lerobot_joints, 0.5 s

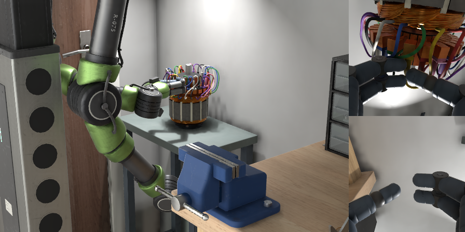R joints 4 -22 62 -141 -57 66, 391 -283 -2, 100 7 0, -7 100 1, 14, tips 0 -16 130, 12 15 131, -12 15 131. L joints -45 -13 91 -89 -99 16, 475 145 170, 97 23 4, -23 97 -4, 0, tips 0 8 127, 12 -9 130, -12 -7 130. Torso joints 665. Base. Camera -618 -1354 672, 55 77 -32, 81 -59 -1
{"right_j1.pos": 4.4, "right_j2.pos": -22.3, "right_j3.pos": 62.3, "right_j4.pos": -141.0, "right_j5.pos": -56.7, "right_j6.pos": 66.4, "right_grip.pos": 11, "right_thumb_x.pos": 0.0, "right_thumb_y.pos": -16.3, "right_thumb_z.pos": 129.9, "right_index_x.pos": 11.5, "right_index_y.pos": 15.4, "right_index_z.pos": 130.7, "right_middle_x.pos": -11.5, "right_middle_y.pos": 15.1, "right_middle_z.pos": 130.6, "left_j1.pos": -45.5, "left_j2.pos": -13.3, "left_j3.pos": 90.9, "left_j4.pos": -88.5, "left_j5.pos": -98.9, "left_j6.pos": 15.9, "left_grip.pos": 0, "left_thumb_x.pos": 0.0, "left_thumb_y.pos": 7.6, "left_thumb_z.pos": 126.7, "left_index_x.pos": 11.5, "left_index_y.pos": -9.0, "left_index_z.pos": 130.2, "left_middle_x.pos": -11.5, "left_middle_y.pos": -7.3, "left_middle_z.pos": 129.6, "t1.pos": 665.1, "forward.pos": 0.0, "left.pos": 0.0, "turn_left.pos": 0.0}

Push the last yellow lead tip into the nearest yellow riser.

{"right_j1.pos": 4.5, "right_j2.pos": -22.3, "right_j3.pos": 62.1, "right_j4.pos": -141.0, "right_j5.pos": -56.8, "right_j6.pos": 66.4, "right_grip.pos": 11, "right_thumb_x.pos": 0.0, "right_thumb_y.pos": -16.2, "right_thumb_z.pos": 130.0, "right_index_x.pos": 11.5, "right_index_y.pos": 15.3, "right_index_z.pos": 130.8, "right_middle_x.pos": -11.5, "right_middle_y.pos": 15.2, "right_middle_z.pos": 130.7, "left_j1.pos": -50.3, "left_j2.pos": -15.4, "left_j3.pos": 93.0, "left_j4.pos": -87.6, "left_j5.pos": -103.6, "left_j6.pos": 15.9, "left_grip.pos": 11, "left_thumb_x.pos": 0.0, "left_thumb_y.pos": 15.5, "left_thumb_z.pos": 129.3, "left_index_x.pos": 11.5, "left_index_y.pos": -15.2, "left_index_z.pos": 130.2, "left_middle_x.pos": -11.5, "left_middle_y.pos": -16.1, "left_middle_z.pos": 130.3, "t1.pos": 665.4, "forward.pos": -0.1, "left.pos": 0.0, "turn_left.pos": 0.0}
